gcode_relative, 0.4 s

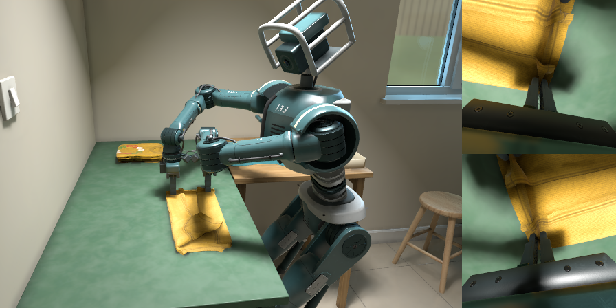R 434 -191 17, -1 0 -100, 0 100 0, 7. L 304 -198 17, 0 -1 -100, 1 -100 1, 5. Base. Camera 467 1126 616, -17 -93 -33, -98 17 3

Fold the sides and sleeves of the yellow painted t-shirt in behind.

T1 G91 G1 X0.9 Y1.4 Z4.4 A0.0 B0.0 C0.0 S5.7
T2 G91 G1 X0.7 Y1.6 Z4.4 A0.0 B-0.1 C0.1 S0.0
